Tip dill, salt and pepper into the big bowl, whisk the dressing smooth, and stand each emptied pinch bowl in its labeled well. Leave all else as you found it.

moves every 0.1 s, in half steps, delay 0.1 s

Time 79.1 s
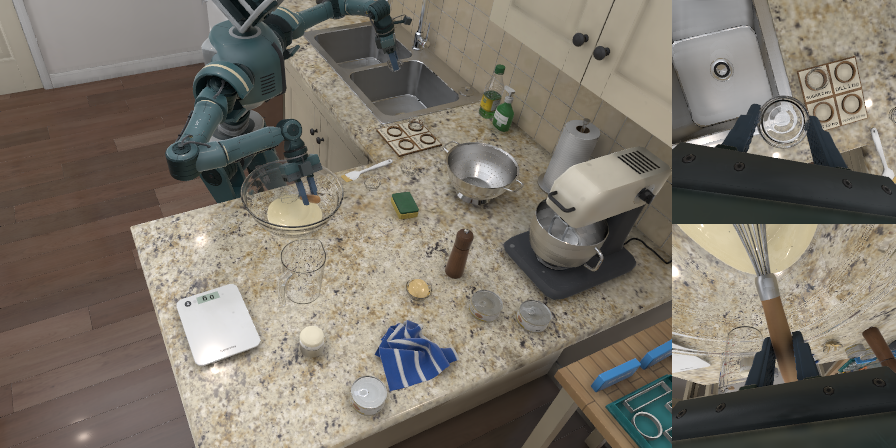C545 R492774546527584452583505556022e410729537 L568752720539592499499500400056e510727781

R525460409457500491500
R563462449475500474500
R568476496497498468500
R554492525510498473500
R533508539518498483500
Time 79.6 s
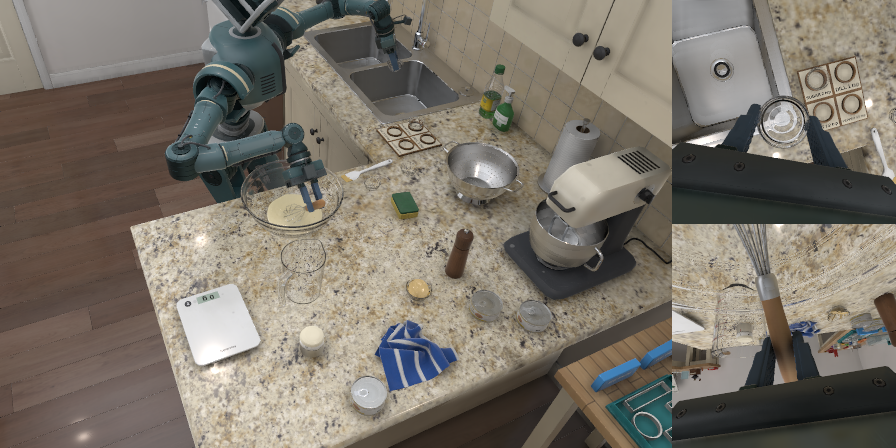C545 R503767536539570440584501555022e412730537 L568752720539592500499500400056e510727781

R503518542518498499500
R479524539519498512500
R451528526513498522500
R432524504505500531500
R435496459483502530500
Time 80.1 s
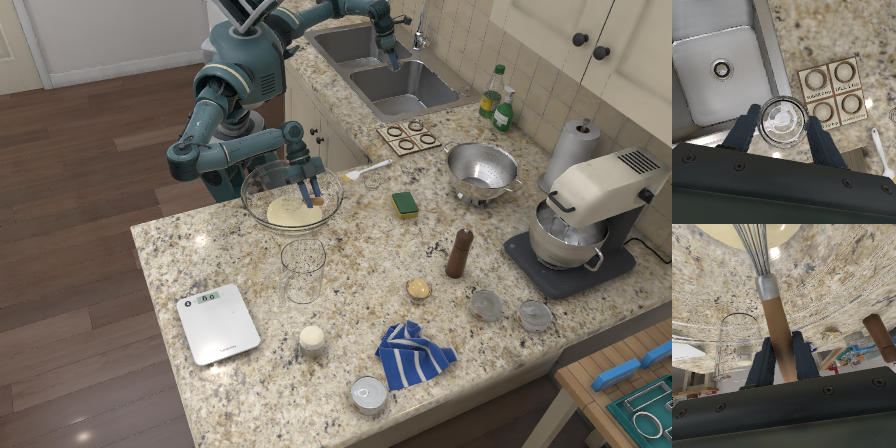C545 R498773545534580451583499556022e413730536 L568752720539592499499500400056e510727781

R461466419463500520500
R523448415460500490500
R582444444471498461500
R608466503497494450500e540506493 Le502500501
R599496558525492454500
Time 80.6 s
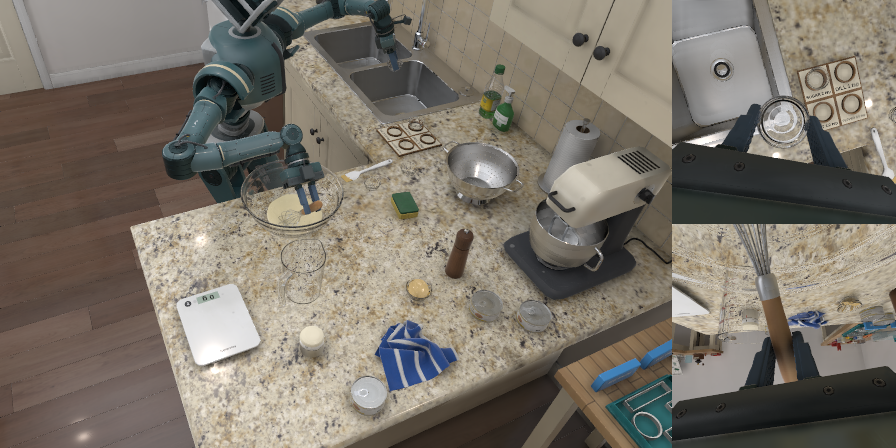C545 R502764529538564433584507554022e411729537 L568752720539592500499500400056e510727781

R549530599544494478500
R489556612552494507500
R427558581538496533500
R390544528513498550500
R397510458483500547500
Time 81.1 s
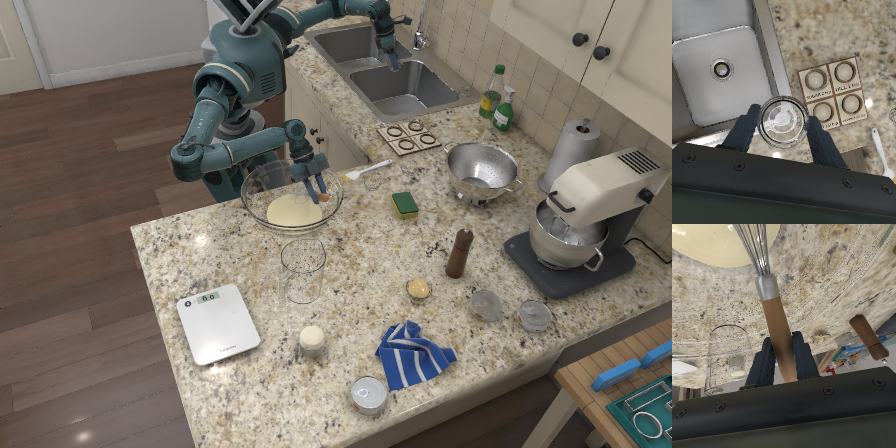C545 R498774550534584457583494555022e413729536 L568752720539592499499500400056e510727781

R434478408459500532500
R503460405457500501500
R563456432466498472500
R583470479489496462500
R574488525509496464500
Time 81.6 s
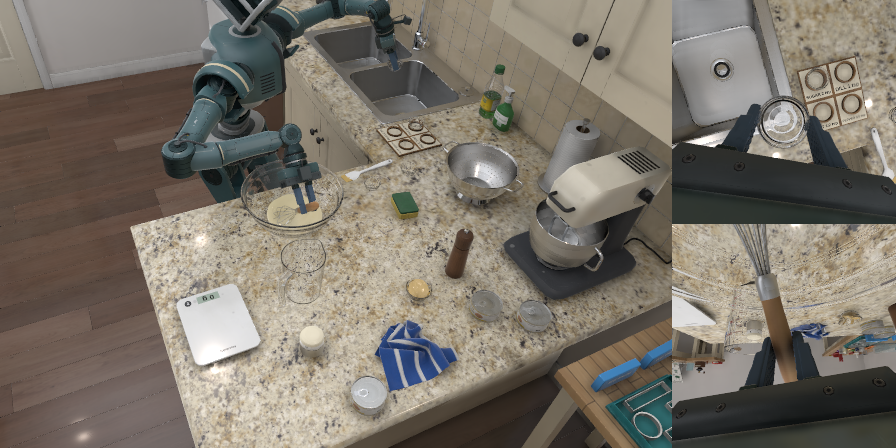C545 R499767532534569436583509554022e410728537 L568752720539592500499500400056e510727781

R543508549523498480500
R511522558526498495500
R479526544522498511500
R458522523513498520500
R459508495498500519500
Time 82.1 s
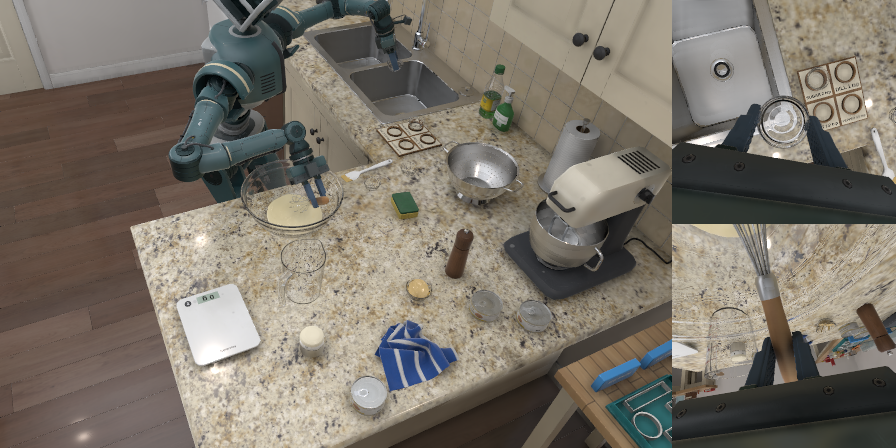C545 R503771544539577450583494555022e415730536 L568752720539592500499500400056e510727781

R470496473488502513500
R485494476490500507500
hold
hold
hold
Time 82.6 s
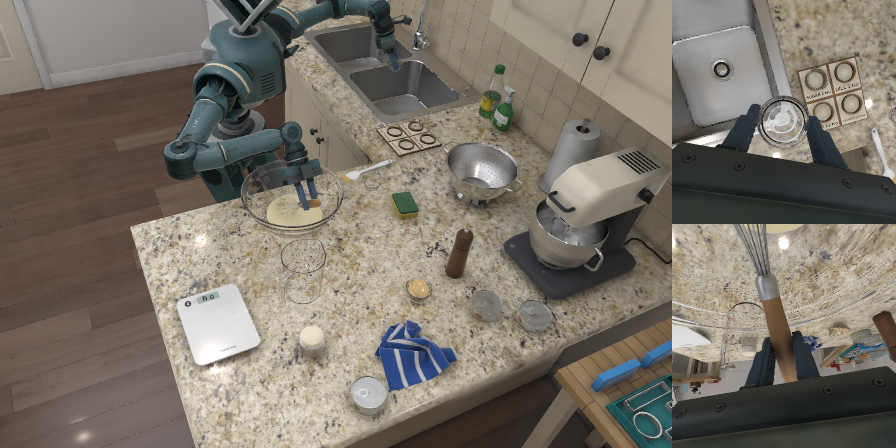C545 R497771540533577446583503556022e411729537 L568752720539592500499500400056e510727781

hold
hold
hold
hold
R498490476487502500500
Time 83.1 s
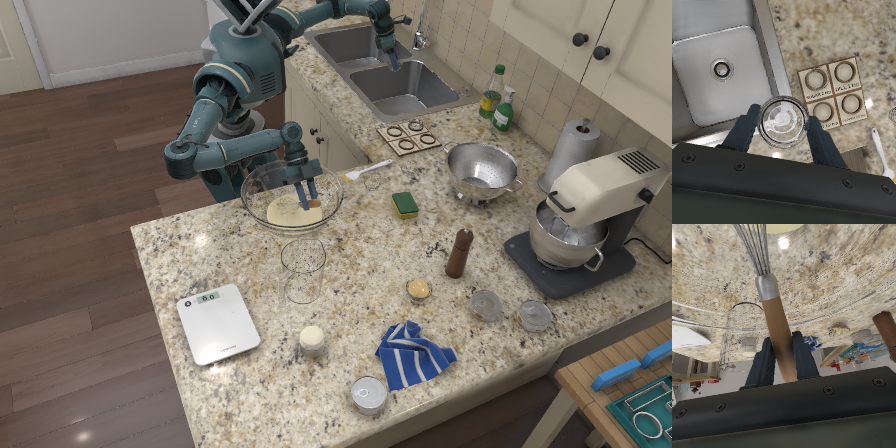C545 R498771540533577446583503556022e411729537 L568752720539592500499500400056e510727781

R502480457478502499500
R530474460481500486500
R559476481490498473500
R562494527510496470500
R542516564530494480500
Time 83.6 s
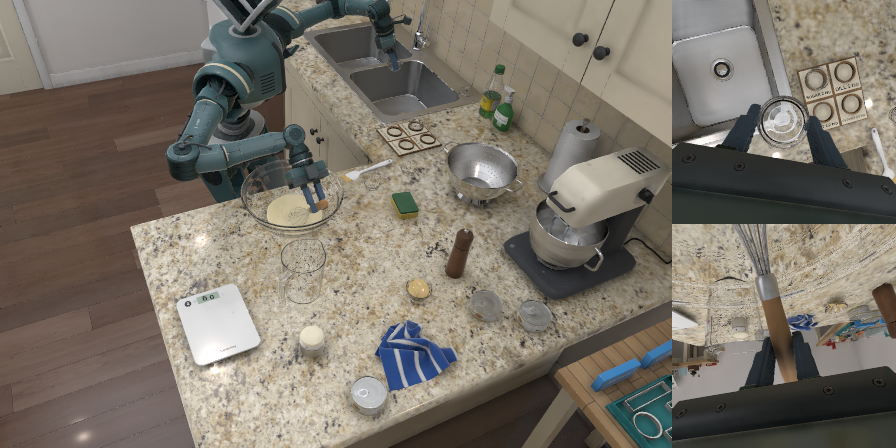C545 R507767536544566440583495555022e415731536 L568752720539592500499500400056e510727781

R497534578536496502500
R453542567530498523500
R424534525511500536500
R417514478491500538500
R445488437474500525500
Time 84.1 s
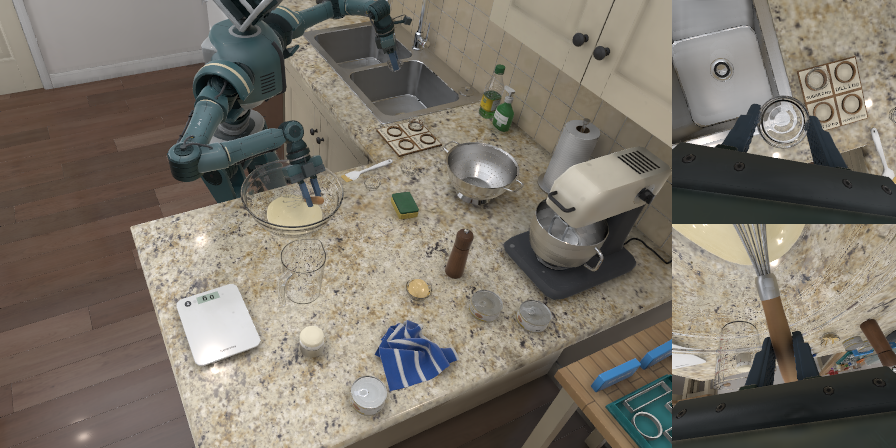C545 R498774547533582453583498555022e414730536 L568752720539592499499500400056e510727781

R488466416462500507500
R535456429466500485500
R571458461479498467500
R586474509501496458500
R576496552522494464500
